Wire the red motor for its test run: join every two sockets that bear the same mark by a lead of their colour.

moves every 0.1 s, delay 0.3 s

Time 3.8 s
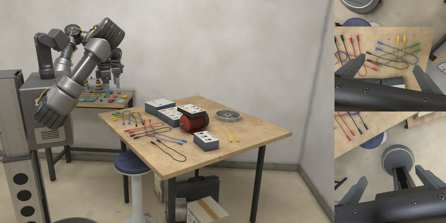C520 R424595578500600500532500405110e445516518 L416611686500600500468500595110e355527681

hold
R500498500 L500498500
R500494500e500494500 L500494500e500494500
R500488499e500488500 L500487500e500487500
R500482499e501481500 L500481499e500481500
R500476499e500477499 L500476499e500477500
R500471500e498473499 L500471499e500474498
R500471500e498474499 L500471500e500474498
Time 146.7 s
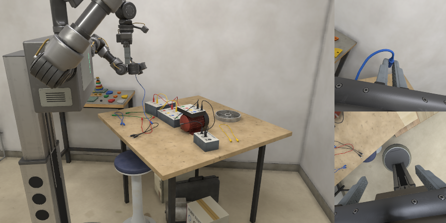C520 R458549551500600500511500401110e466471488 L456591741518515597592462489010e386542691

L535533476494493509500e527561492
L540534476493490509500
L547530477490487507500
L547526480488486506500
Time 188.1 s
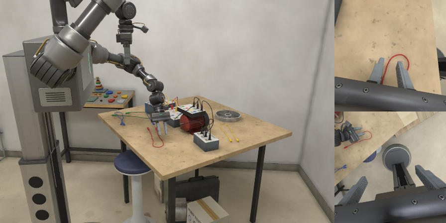C520 R458549551500600500511500401110e466471488 L497662600517585451406499466028e445570669

L496481515498482510500
L496482515498482511500
L496483515498482511500
L497484515497482510500e492487508
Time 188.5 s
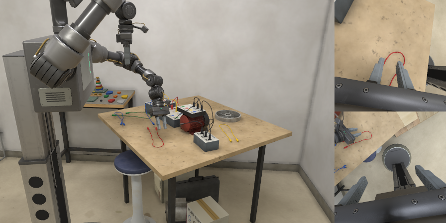C520 R458549551500600500511500401110e466471488 L496655605517586452417487446028e441566674

L496485516498482510500
L496486516498482510500
L496487516498481510500
L496488515498481510500
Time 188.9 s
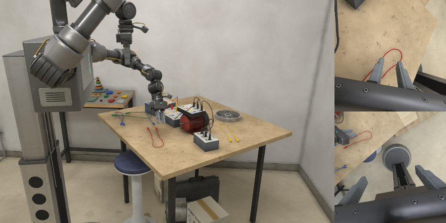C520 R458549551500600500511500401110e466471488 L494648611516587453435474429028e437562677

L496489516498482510500
L497489516498482510500
L496491517498482510500
L496492516498481510500
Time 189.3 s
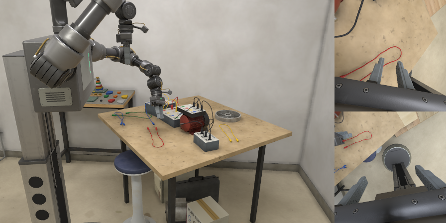C520 R458549551500600500511500401110e466471488 L492643618516588455459465416028e433558680

L496492516498481509500
L496492516498481509500
L495494516498482509500
L496495517498482509500
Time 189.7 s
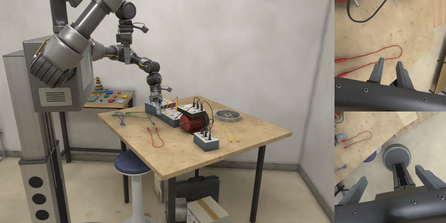C520 R458549551500600500511500401110e466471488 L491639624515589456486458410028e429556682

L496495517498482509500
L496496517498481510500
L496497517498481509500
L496498517498481509500
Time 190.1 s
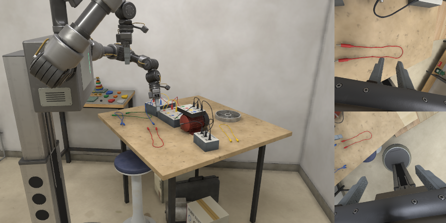C520 R458549551500600500511500401110e466471488 L489636630516589458514456412028e425554684

L496499517498481509500
L496500517498481509500
L496501517499481509500
L495501516499482509500
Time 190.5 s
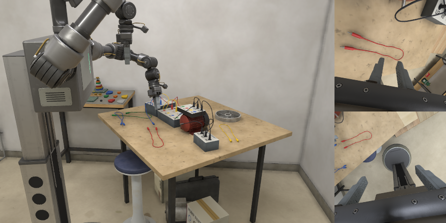C520 R458549551500600500511500401110e466471488 L488635637515590459541456420028e422553685

L495502516498482509500
L496503517498481508500
L496505518498481508500
L496506518499481508500
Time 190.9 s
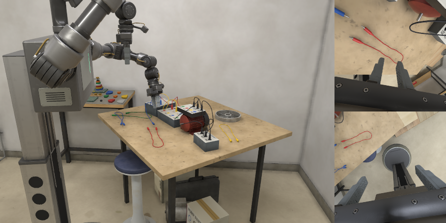C520 R458549551500600500511500401110e466471488 L486635644515591461565461435028e419553686

L495507517499481509500
L496508517499481508500
L496509517498480508500
L496511518498480508500e499500501
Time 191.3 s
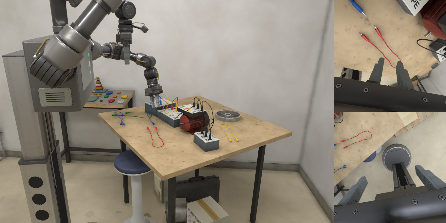C520 R458549551500600500511500401110e466471488 L484637651514591462583468455028e417553687

L495513517498481508500
L496515518499481508500
L496517517499481508500
L496520517499481508500
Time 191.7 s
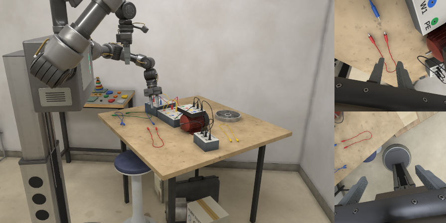C520 R458549551500600500511500401110e466471488 L483641657514592463595477479028e416553687

L495523517498481507500
L496527517499480507500
L496530516499481507500
L496531514499483507500
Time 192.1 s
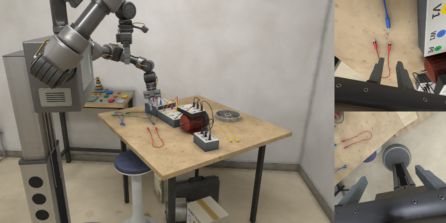C520 R458549551500600500511500401110e466471488 L481647664513593465599488505028e416555687

L497528511499487505500
L499518506500492503500
hold
hold
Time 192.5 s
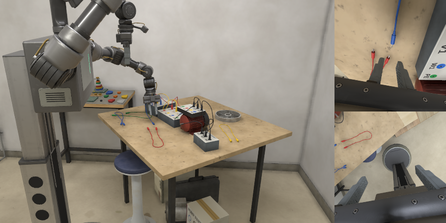C520 R458549551500600500511500401110e466471488 L479659671513593466595498530028e418560685

hold
hold
hold
hold
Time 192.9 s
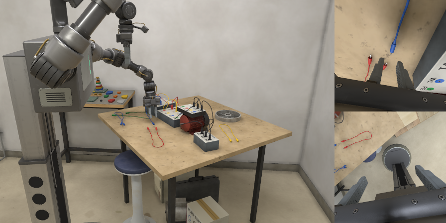C520 R458549551500600500511500401110e466471488 L479663672513593467593500537028e419563684

hold
L500505502494500497500
L499511504488500495500
L498518506484500494500
L499521507484500493500
L499523505489500495500
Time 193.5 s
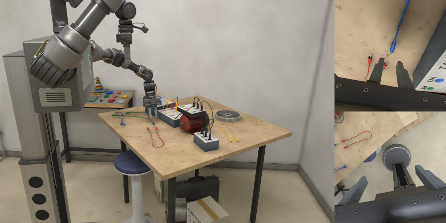C520 R458549551500600500511500401110e466471488 L479664672514593465593500537028e419563684

L499521502495500497500
L500513499
L500505500500500500500
hold
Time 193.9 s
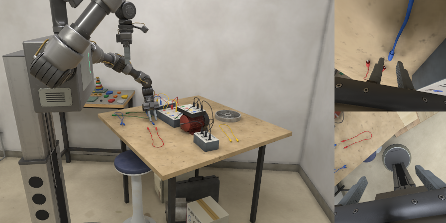C520 R458549551500600500511500401110e466471488 L479671675521582447593500537028e423572680

L500500500500500500472
hold
hold
hold
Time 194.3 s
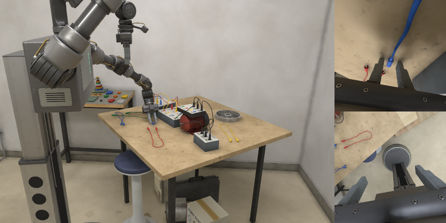C520 R458549551500600500511500401110e466471488 L479675675521582446593500537028e425575678

hold
hold
L500497500
L502482500502501498500
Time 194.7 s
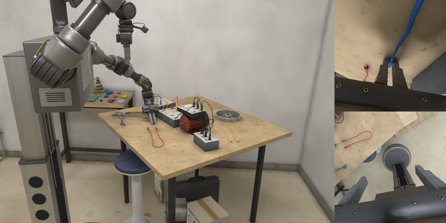C520 R458549551500600500511500401110e466471488 L479675675522582446593499537010e425575679

L504464501504502496500
L508451501507505491500
L512449500510507488500
L515453500512509486500
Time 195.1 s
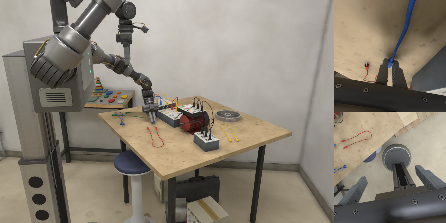C520 R458549551500600500511500401110e466471488 L479671675522582448593498536010e423573680

L517459501513509487500
L519464502513509487500
L519468502514509488500
L520470503514509488500
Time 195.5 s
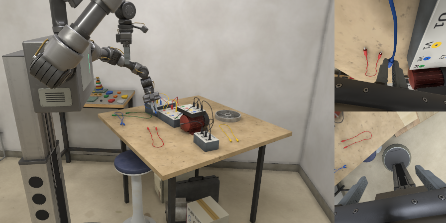C520 R458549551500600500511500401110e466471488 L484652675531585457594478525010e412560687

L520471503515509488500
L521473503515509489500e499488502
L522473504516509490500
L524475505516509490500
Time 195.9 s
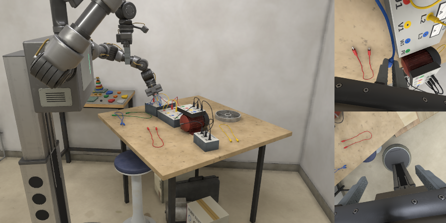C520 R458549551500600500511500401110e466471488 L491640676540586469591460508010e407554689

L524477505517509491500
L524478505517509491500
L524478506517508492500
L525478506518508493500
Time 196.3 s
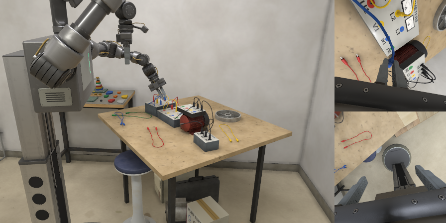C520 R458549551500600500511500401110e466471488 L500630678549585482585449487010e407550689

L526479506518508493500
L528480506519508494500
L528482508519508494500
L529483508519508495500
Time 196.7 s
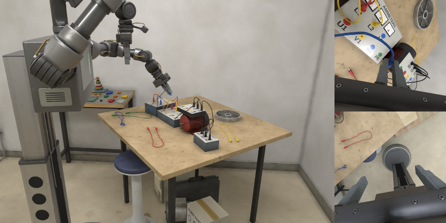C520 R458549551500600500511500401110e466471488 L509621681556583496577446465010e410549689

L528485509519507496500
L530486508519507496500
L531487509519507496500
L531489509520507497500
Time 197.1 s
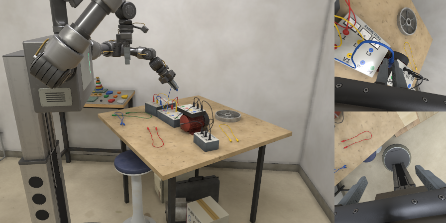C520 R458549551500600500511500401110e466471488 L520614684562578510568452444010e416549688

L531491510520506498500
L531495509520506499500
L530500508520505499500
L525511506521505499500e522506489
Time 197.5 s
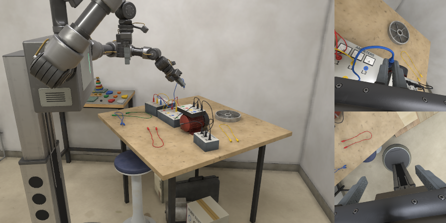C520 R458549551500600500511500401110e466471488 L532610688567571523560467427010e424550685

L518523502520505499500
L501536494516504500500
L484545486510502500500
L470547480505501500500
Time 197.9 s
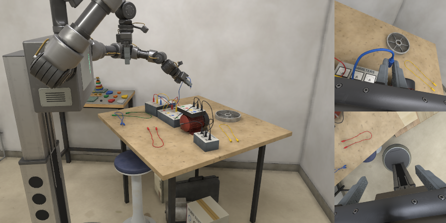C520 R458549551500600500511500401110e466471488 L543611691569562536554488417010e434552681

L464544478
L468537481501500500500
L475530485
L487518491
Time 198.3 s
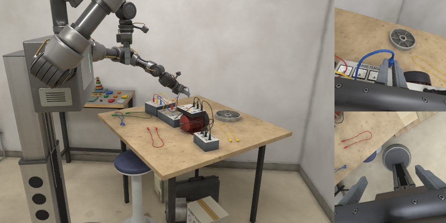C520 R458549551500600500511500401110e466471488 L537628685570557542552499415010e434559679

L495508496
hold
hold
hold
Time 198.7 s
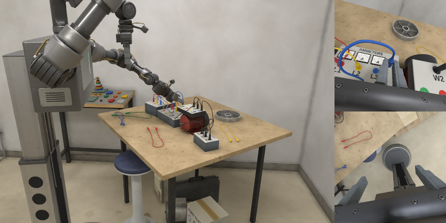C520 R458549551500600500511500401110e466471488 L529638680570557543552500415010e430564680

L495500512
L491502524
L490513525
L494524515
L497531506
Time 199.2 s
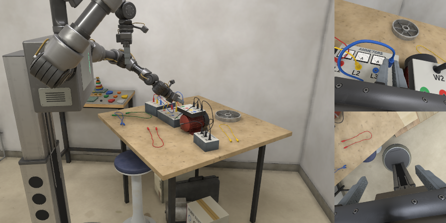C520 R458549551500600500511500401110e466471488 L529638681570557542552499415010e429564680

L500530501
L500522499
L500514499
L499508501
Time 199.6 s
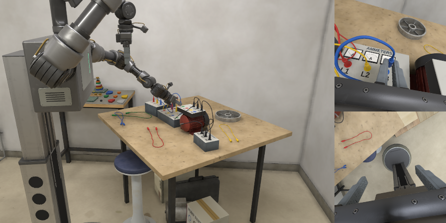C520 R458549551500600500511500401110e466471488 L526646688570557542552499415010e428567680

L500507501e505501497
L502506500
L503506500
L501508500
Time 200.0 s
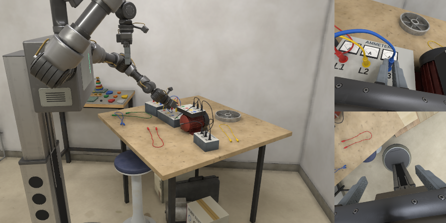C520 R458549551500600500511500401110e466471488 L526653688570557542552500415010e430571678

L499511500
L499517500
L500519500500501501500
L499516499
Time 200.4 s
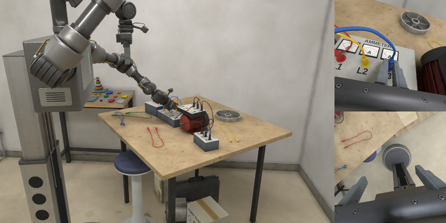C520 R458549551500600500511500401110e466471488 L526655688570557543552499415010e431571677

hold
hold
hold
L499505500
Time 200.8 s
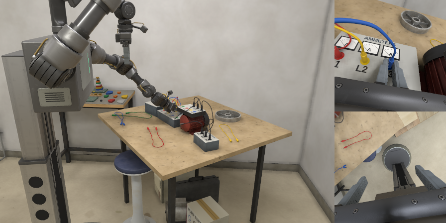C520 R457549551500600500511500401110e466471488 L526658688572555543552499415010e432574675

L499500500499501503515
L499499500
L500499499499500502500
L500498499
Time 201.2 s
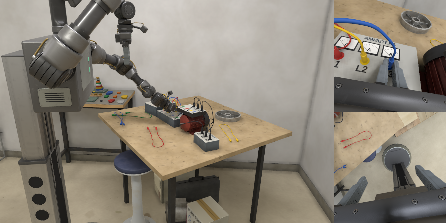C520 R458549551500600500511500401110e466471488 L526658688571555543552500414010e432574675

L498496498
L488486496500500502500
L477476494500501503500
L463470497500501508500
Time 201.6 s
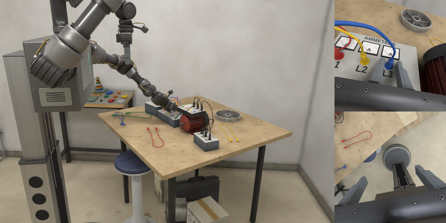C520 R458549551500600500510500401110e466471488 L526658688570557542552500414025e432573676

L452472501501502512503
L446477506501503516500
L444485509501505519500
L445491513500505520500
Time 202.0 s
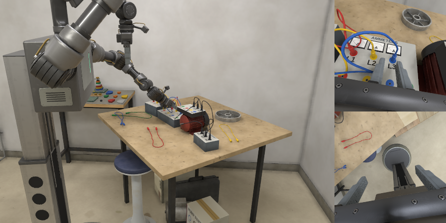C520 R458549551500600500511500401110e466471488 L516649687567562542551504414025e425566681

L445497514499505521500
L446500515499505521500
L446501515499506520500
L445502515498506520500
